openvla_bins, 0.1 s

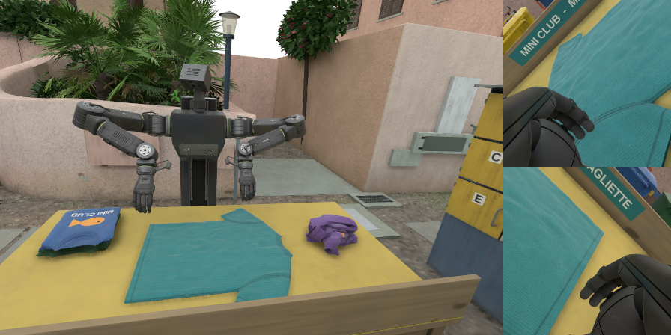R -378 144 899, -8 94 32, 20 33 -92, 40, tips 12 13 104, 18 65 105, 3 66 105, -10 66 102, -23 68 92. L -37 124 1051, -8 94 32, -21 -33 92, 40, tips 13 -13 104, 18 -65 105, 3 -66 105, -10 -66 102, -23 -68 92. Base. Camera 1329, 7 -94 -32

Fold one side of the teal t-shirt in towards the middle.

129 130 129 128 128 128 126 128 128 128 128 128 128 128 128 128 128 128 128 128 128 128 128 129 129 128 128 128 126 128 128 128 128 128 128 128 128 128 128 128 128 128 128 128 128 128 128
